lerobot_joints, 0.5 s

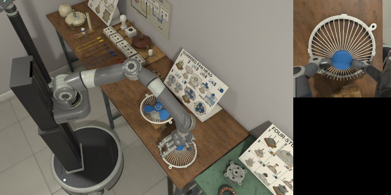R joints -1 76 -68 72 43 89 85, 632 -365 63, 0 0 -100, -100 -7 0, 45, tips 0 -36 158, 30 118 163, 0 33 160, -30 119 162. Torso joints 767. Base. Camera 291 -921 1388, 15 58 -80, 97 -25 0
{"j1.pos": -0.9, "j2.pos": 76.2, "j3.pos": -68.4, "j4.pos": 71.7, "j5.pos": 43.2, "j6.pos": 88.8, "j7.pos": 84.8, "grip.pos": 29, "thumb_x.pos": 0.0, "thumb_y.pos": -35.5, "thumb_z.pos": 157.9, "index_x.pos": 30.3, "index_y.pos": 118.3, "index_z.pos": 162.7, "middle_x.pos": 0.0, "middle_y.pos": 32.6, "middle_z.pos": 159.8, "ring_x.pos": -30.3, "ring_y.pos": 119.0, "ring_z.pos": 161.9, "t1.pos": 767.2, "forward.pos": 0.0, "left.pos": 0.0, "turn_left.pos": 0.0}

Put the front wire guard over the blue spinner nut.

{"j1.pos": -0.9, "j2.pos": 76.1, "j3.pos": -68.5, "j4.pos": 71.7, "j5.pos": 43.1, "j6.pos": 88.9, "j7.pos": 84.8, "grip.pos": 20, "thumb_x.pos": 0.0, "thumb_y.pos": -30.0, "thumb_z.pos": 155.9, "index_x.pos": 30.3, "index_y.pos": 115.7, "index_z.pos": 164.5, "middle_x.pos": 0.0, "middle_y.pos": 24.1, "middle_z.pos": 157.0, "ring_x.pos": -30.3, "ring_y.pos": 110.7, "ring_z.pos": 167.6, "t1.pos": 767.2, "forward.pos": 0.1, "left.pos": 0.0, "turn_left.pos": 0.0}
